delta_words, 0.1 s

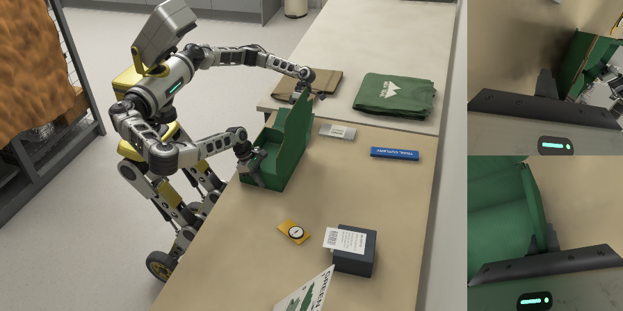R 0 1068 1115, 37 91 -18, -44 0 -90, 9. L 150 1062 1445, -31 71 -63, -31 -71 -64, 0. Base. Camera 1889, -6 64 77, 100 10 0

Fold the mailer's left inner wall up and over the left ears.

R right 1 down 7 tipaway 0 close 3 L left 11 up 9 near 23 tipaway 1 tipright 1 open 26 B500500500
